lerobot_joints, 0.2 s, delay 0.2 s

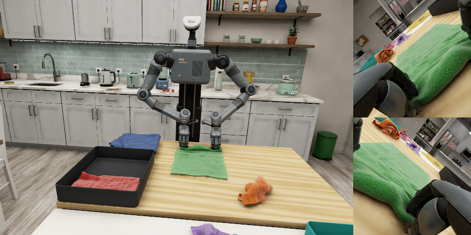R joints 13 29 -82 94 -33 -68 100, 383 -4 801, 17 0 -99, 99 1 17, 15, tips 17 31 123, 25 63 124, 6 64 124, -14 61 121. L joints -4 52 -64 104 -41 -48 101, 380 181 801, 19 1 -98, -98 0 -19, 13, tips 17 -33 123, 25 -61 124, 6 -64 124, -14 -61 121. Torso joints 800. Base. Camera 1736 33 1388, -96 -7 -28, -8 100 3
{"right_j1.pos": 13.3, "right_j2.pos": 28.5, "right_j3.pos": -82.2, "right_j4.pos": 94.4, "right_j5.pos": -32.7, "right_j6.pos": -67.9, "right_j7.pos": 99.7, "right_grip.pos": 16, "right_thumb_x.pos": 17.1, "right_thumb_y.pos": 31.4, "right_thumb_z.pos": 122.8, "right_index_x.pos": 25.0, "right_index_y.pos": 62.9, "right_index_z.pos": 124.1, "right_middle_x.pos": 5.6, "right_middle_y.pos": 63.7, "right_middle_z.pos": 124.2, "right_ring_x.pos": -13.8, "right_ring_y.pos": 61.0, "right_ring_z.pos": 120.7, "left_j1.pos": -3.8, "left_j2.pos": 52.2, "left_j3.pos": -64.4, "left_j4.pos": 104.0, "left_j5.pos": -41.3, "left_j6.pos": -48.0, "left_j7.pos": 101.5, "left_grip.pos": 13, "left_thumb_x.pos": 17.2, "left_thumb_y.pos": -33.1, "left_thumb_z.pos": 123.2, "left_index_x.pos": 24.8, "left_index_y.pos": -61.0, "left_index_z.pos": 124.2, "left_middle_x.pos": 5.6, "left_middle_y.pos": -63.7, "left_middle_z.pos": 124.0, "left_ring_x.pos": -13.8, "left_ring_y.pos": -60.7, "left_ring_z.pos": 121.3, "t1.pos": 799.9, "forward.pos": 0.0, "left.pos": 0.0, "turn_left.pos": 0.0}

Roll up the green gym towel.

{"right_j1.pos": 13.4, "right_j2.pos": 28.3, "right_j3.pos": -82.2, "right_j4.pos": 94.0, "right_j5.pos": -32.3, "right_j6.pos": -67.7, "right_j7.pos": 99.7, "right_grip.pos": 0, "right_thumb_x.pos": 19.0, "right_thumb_y.pos": 48.3, "right_thumb_z.pos": 117.7, "right_index_x.pos": 23.9, "right_index_y.pos": 54.5, "right_index_z.pos": 121.9, "right_middle_x.pos": 5.6, "right_middle_y.pos": 58.1, "right_middle_z.pos": 122.9, "right_ring_x.pos": -13.8, "right_ring_y.pos": 58.0, "right_ring_z.pos": 120.7, "left_j1.pos": -3.7, "left_j2.pos": 52.0, "left_j3.pos": -64.4, "left_j4.pos": 103.7, "left_j5.pos": -41.0, "left_j6.pos": -47.8, "left_j7.pos": 101.4, "left_grip.pos": 0, "left_thumb_x.pos": 17.3, "left_thumb_y.pos": -40.3, "left_thumb_z.pos": 122.3, "left_index_x.pos": 24.8, "left_index_y.pos": -57.3, "left_index_z.pos": 123.3, "left_middle_x.pos": 5.6, "left_middle_y.pos": -62.9, "left_middle_z.pos": 124.0, "left_ring_x.pos": -13.7, "left_ring_y.pos": -57.5, "left_ring_z.pos": 120.6, "t1.pos": 799.6, "forward.pos": 0.0, "left.pos": 0.0, "turn_left.pos": 0.0}
